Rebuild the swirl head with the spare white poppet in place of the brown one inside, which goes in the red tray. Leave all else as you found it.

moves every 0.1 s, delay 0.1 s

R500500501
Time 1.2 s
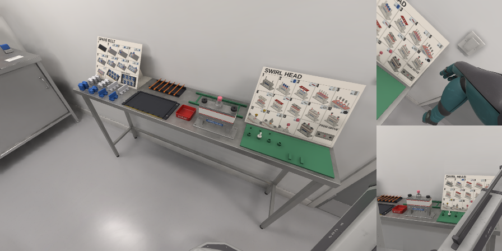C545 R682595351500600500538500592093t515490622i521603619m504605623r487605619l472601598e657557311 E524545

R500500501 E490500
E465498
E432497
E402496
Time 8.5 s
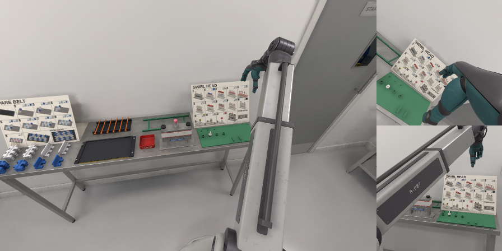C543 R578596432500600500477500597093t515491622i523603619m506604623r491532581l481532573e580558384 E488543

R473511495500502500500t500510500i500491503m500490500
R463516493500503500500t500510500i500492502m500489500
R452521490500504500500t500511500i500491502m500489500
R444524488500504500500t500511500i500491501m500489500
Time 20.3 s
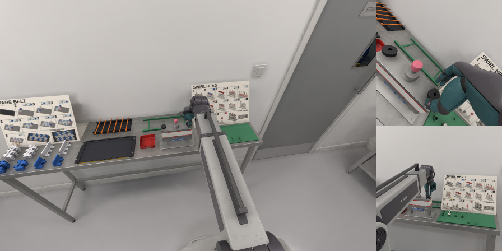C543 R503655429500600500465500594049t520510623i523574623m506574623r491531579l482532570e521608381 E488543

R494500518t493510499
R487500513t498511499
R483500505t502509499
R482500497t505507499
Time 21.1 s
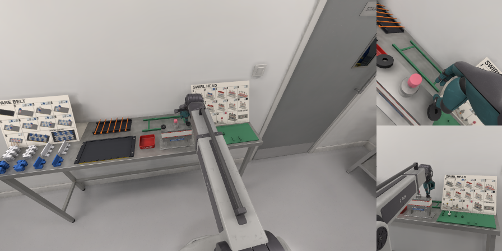C544 R495654430500600500465500594028t514531619i523574623m506574623r491531579l482532570e514608380 E488543

R515501489t502489503
R519500496t498488502
R520501504t495489501
R519501511t491491501
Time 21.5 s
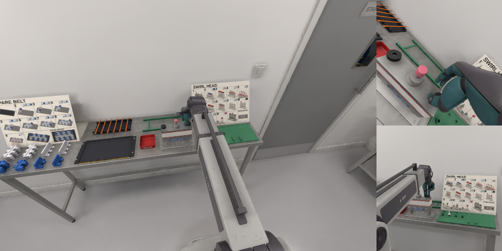C543 R500654426499600500465500594038t526521622i523574623m506574623r491531579l482532570e519608378 E488543

R512501517
R503500520t488506499
R494501519t491511498
R487501514t496512498
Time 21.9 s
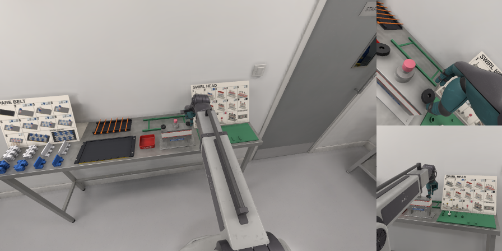C543 R503654432500600499465500594048t511511623i523574623m506574623r491531579l482532570e520608384 E488543

R483500505t501511499
R482499497t505510499
R485500489t508506500
R491501484t509501501
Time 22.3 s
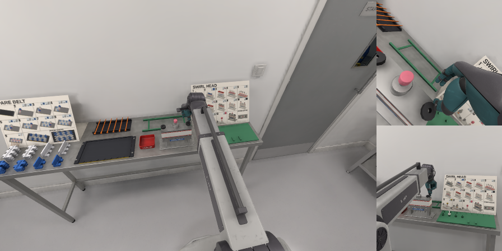C544 R496654433500600500465500594032t508527620i523574623m506574623r491531579l482532570e514608384 E488543

R500501482t508496502
R508501484t506492502
R515500489t503489502
R519500494t499488502
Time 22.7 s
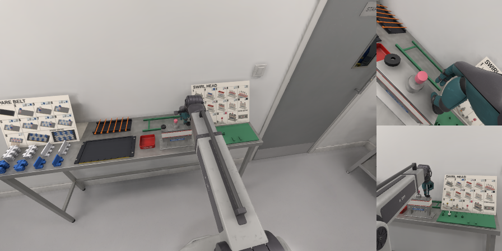C543 R497654427500600500465500594030t520529621i523574623m506574623r491531579l482532570e516608378 E488543

R517500493t495489502
R513500490t491491501
R507500492t490496500
Rt496501500
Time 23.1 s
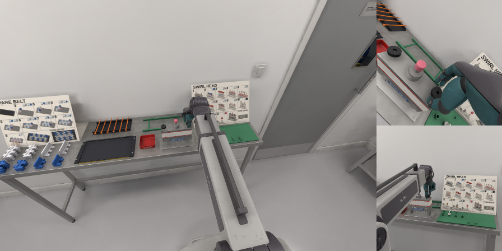C543 R502654423500600500465500594042t517517622i523574623m506574623r491531579l482532570e520608374 E488543

Rt499504500
hold
R501500502
R504500512
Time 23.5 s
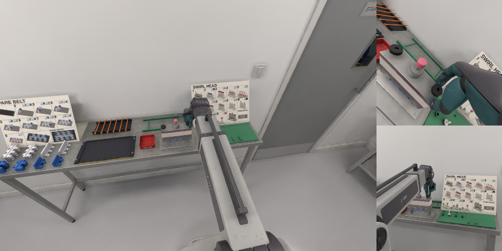C543 R502654423500600500465500594039t515520622i523574623m506574623r491531579l482532570e520608374 E488543

R506500522
R504501525
R499500522t501505499
R492500517t502509499
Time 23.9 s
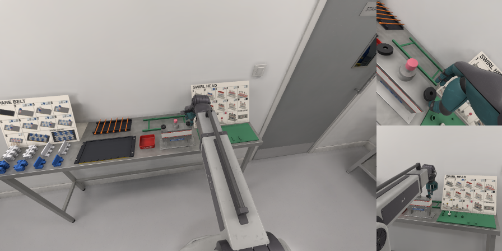C543 R503654431500600499465501594045t513514623i523574623m506574623r491531579l482532570e521608383 E488543

R486500512t504510498
R482500504t505509499
R481500497t507506499
R485500489t507501500
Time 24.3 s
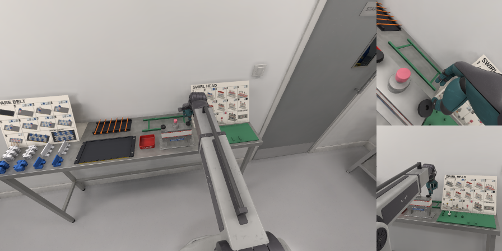C544 R498654434500600499465500594033t512526621i523574623m506574623r491531579l482532570e515607385 E488543

R492500484t506498501
R500500483t500496501
R507500485t498494501
R514500491500500500500t497495501
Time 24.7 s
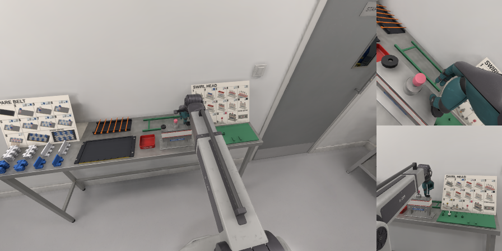C543 R495654428500600500465500594033t519526621i523574623m506574623r491531579l482532570e515608378 E488543

R519500497t496494501
R520501505t493494501
R519501512t488495501
R512501518t487502500
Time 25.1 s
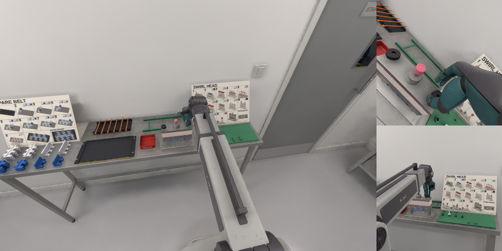C543 R502654427500600500466500594046t521514623i523574623m506574623r491531579l482532570e521608379 E488543

R502501521t493508499
R492501518t498507499
R487500512t500505499
R484500503t502504499
